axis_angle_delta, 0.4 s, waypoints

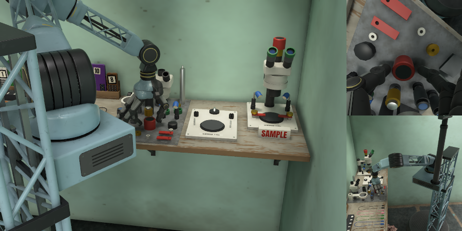R 588 337 39, 0 0 -100, -92 38 1, 58, tips 0 -41 176, 30 123 158, 0 39 178, -30 123 158. Base. Camera -305 -753 717, 62 66 -43, 73 -69 -1

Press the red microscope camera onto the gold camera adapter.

position: 0.0 0.0 0.0; rotation: 0.18 -0.23 -0.96 0.9; gripper: 4.5; thumb: 0.0 0.7 0.0; index: 0.0 0.2 -0.2; middle: 0.0 -0.7 0.0; ring: 0.0 0.2 -0.2
base: 0.0 0.0 0.0
